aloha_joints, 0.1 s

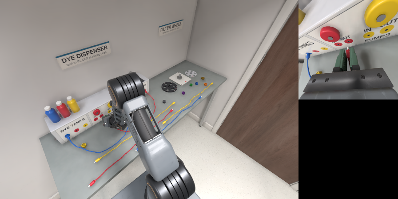R joints 5 46 117 151 45 30, 595 20 64, 82 27 -50, 13 -94 -30, 12. Torso joints 515. Base. Camera 5 117 747, 57 -43 -70, -60 -80 0
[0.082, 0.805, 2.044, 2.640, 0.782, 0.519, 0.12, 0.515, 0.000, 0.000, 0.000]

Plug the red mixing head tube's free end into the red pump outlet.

[0.066, 0.828, 2.011, 2.699, 0.768, 0.514, 0.00, 0.515, 0.000, 0.000, 0.000]
